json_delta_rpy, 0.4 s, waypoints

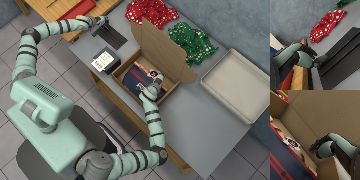R 603 -88 72, 37 8 -93, 91 20 38, 0, tips 12 40 102, 21 39 104, 3 41 106. L 631 419 44, 19 1 -98, -98 -4 -19, 19, tips 13 -33 105, 18 -67 105, 4 -63 105. Base. Camera 165 -379 1367, 22 25 -94, 71 -70 -3

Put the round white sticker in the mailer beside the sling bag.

{"right": {"position": {"x": 0.1, "y": 0.0, "z": 0.1}, "thumb": {"thumb_x": -3.0, "thumb_y": -3.6, "thumb_z": 1.3}, "index": {"index_x": 0.4, "index_y": 0.7, "index_z": 0.2}, "middle": {"middle_x": -0.2, "middle_y": -0.1, "middle_z": -0.8}}, "left": {"position": {"x": -0.7, "y": 0.0, "z": 5.1}, "rotation": {"roll": 0.1, "pitch": -3.3, "yaw": 0.0}, "grip": 0.15, "thumb": {"thumb_x": -0.5, "thumb_y": -3.4, "thumb_z": 0.1}, "index": {"index_x": 0.0, "index_y": 5.3, "index_z": 0.0}, "middle": {"middle_x": 0.0, "middle_y": 5.2, "middle_z": 0.0}}}
